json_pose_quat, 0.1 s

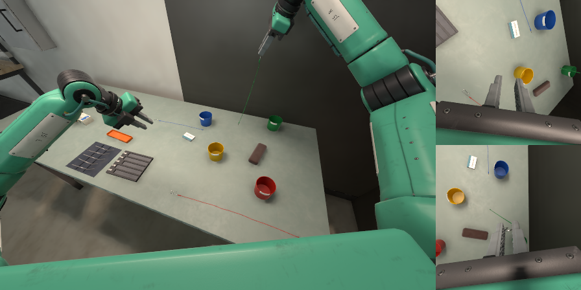R 753 -225 1341, 33 25 -91, 93 -26 27, 13. L 575 226 1160, 37 -36 -86, 33 -81 48, 22. Base. Camera 135 -6 1513, 66 -5 -75, -8 -100 0
{"right": {"position": [0.753, -0.225, 1.341], "rotation": [0.006, 0.764, 0.609, 0.212], "gripper": 0.013}, "left": {"position": [0.575, 0.226, 1.160], "rotation": [0.224, 0.940, 0.211, 0.147], "gripper": 0.022}, "base": [0.000, 0.000, 0.000]}

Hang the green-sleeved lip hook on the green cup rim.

{"right": {"position": [0.773, -0.290, 1.340], "rotation": [0.040, 0.794, 0.562, 0.226], "gripper": 0.010}, "left": {"position": [0.573, 0.223, 1.139], "rotation": [0.208, 0.924, 0.305, 0.094]}}
